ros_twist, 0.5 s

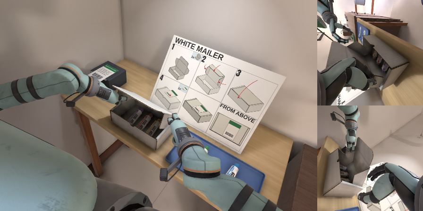R 408 -124 909, 50 25 -83, 64 53 55, 46, tips 13 10 104, 18 68 105, 4 69 105. L 480 116 885, 72 6 -69, -1 100 7, 0, tips 11 -33 103, 16 -43 104, 2 -46 104. Base. Camera 38 -202 1384, 67 24 -70, 40 -91 7

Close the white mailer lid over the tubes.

right_twist: {linear: {x: 0.071, y: 0.025, z: -0.003}, angular: {x: 0.99, y: 0.15, z: -0.26}}
right_gripper: {position: 0.046}
right_thumb: {thumb_x: 0.000, thumb_y: 0.000, thumb_z: 0.000}
right_index: {index_x: 0.000, index_y: 0.000, index_z: 0.000}
right_middle: {middle_x: 0.000, middle_y: 0.000, middle_z: 0.000}
left_twist: {linear: {x: 0.000, y: 0.000, z: 0.000}, angular: {x: 0.00, y: 0.00, z: 0.00}}
left_gripper: {position: 0.000}
left_thumb: {thumb_x: 0.000, thumb_y: 0.000, thumb_z: 0.000}
left_index: {index_x: 0.000, index_y: 0.000, index_z: 0.000}
left_middle: {middle_x: 0.000, middle_y: 0.000, middle_z: 0.000}
cmd_vel: {linear: {x: 0.000, y: 0.000}, angular: {z: 0.000}}
